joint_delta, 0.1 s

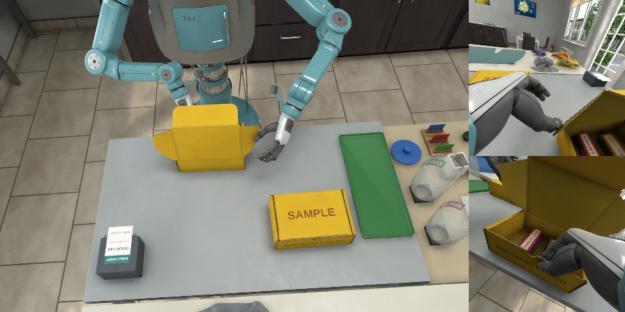R joints 46 30 -69 116 15 -70 85, 450 -22 848, 2 38 -92, 100 -1 1, 0, tips 16 40 124, 21 51 126, 5 52 124. L joints 61 49 -67 87 75 -25 54, 612 172 930, 10 -76 -64, -99 -12 -1, 54, tips 15 -13 125, 21 -82 125, 4 -83 126. Torso joints 305. Base. Camera 1286 115 1950, -54 -2 -84, 4 100 -5

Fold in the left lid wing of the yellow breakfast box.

R495496494486497506499500t505537479i497473485m500490494 L468512510559398498598502t500502500i500500500 B500500500
